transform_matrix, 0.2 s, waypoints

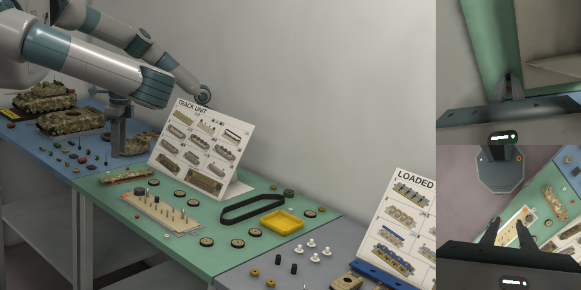R 348 78 1012, 0 0 -100, 17 99 0, 46. L 587 616 822, 0 0 -100, -71 -71 0, 14. Base. Camera 654 -1537 1658, 1 94 -35, 100 2 8
right matrix: -0.985 0.172 0.001 0.348 0.172 0.985 0.001 0.078 -0.001 0.001 -1.000 1.012; gripper: 0.046
left matrix: 0.707 -0.708 -0.001 0.587 -0.708 -0.707 0.001 0.616 -0.001 0.000 -1.000 0.822; gripper: 0.014
base: 0.000 0.000 0.000

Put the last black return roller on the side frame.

right matrix: -0.984 0.180 -0.003 0.348 0.180 0.984 -0.002 0.078 0.002 -0.002 -1.000 1.012
left matrix: 0.707 -0.707 0.001 0.587 -0.707 -0.707 0.003 0.616 -0.001 -0.003 -1.000 0.912; gripper: 0.000
base: 0.000 0.000 -0.001
